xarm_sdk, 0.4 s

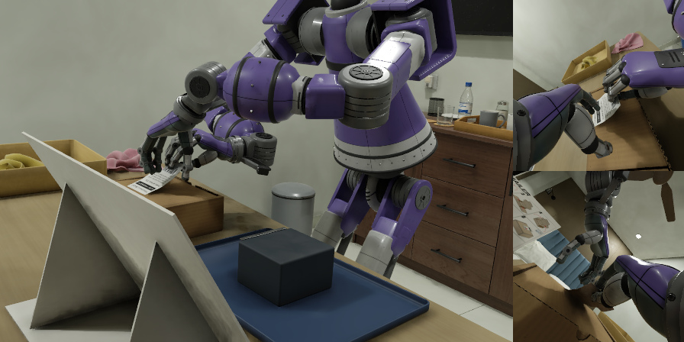R 495 -63 121, 80 -23 -55, 57 2 82, 0, tips 16 43 124, 22 53 124, 4 56 126, -12 55 121. L 532 -4 128, 1 -1 -100, -35 94 -1, 66, tips 15 -7 124, 21 -88 125, 4 -89 125, -12 -88 121. Base. Camera 1024 987 417, -57 -79 -25, -82 57 4
right.set_servo_cartesian([494.5, -63.2, 120.7, 123.9, 8.8, 79.6])
right.set_gripper_position(0)
right.move_thumb(15.7, 43.3, 124.0)
right.move_index(21.9, 53.2, 124.4)
right.move_middle(4.1, 55.7, 125.6)
right.move_ring(-12.3, 54.8, 120.8)
left.set_servo_cartesian([532.1, -4.3, 128.2, -179.3, 0.0, -159.4])
left.set_gripper_position(587)
left.move_thumb(15.0, -7.1, 123.9)
left.move_index(20.8, -87.7, 125.2)
left.move_middle(4.4, -89.0, 125.2)
left.move_ring(-12.2, -88.2, 121.3)
base.move(0.0, 0.0, 0.0)

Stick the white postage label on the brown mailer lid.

right.set_servo_cartesian([487.1, -63.8, 100.2, 123.9, 8.8, 79.7])
right.move_thumb(17.4, 54.8, 119.8)
right.move_index(20.5, 43.0, 119.7)
right.move_middle(4.2, 52.4, 124.1)
right.move_ring(-12.3, 54.9, 120.8)
left.set_servo_cartesian([530.0, -32.5, 96.4, -182.0, 0.0, -161.5])
left.set_gripper_position(567)
left.move_thumb(14.9, -7.2, 123.8)
left.move_index(20.9, -86.7, 125.3)
left.move_middle(4.4, -86.6, 125.2)
left.move_ring(-12.2, -86.9, 121.3)
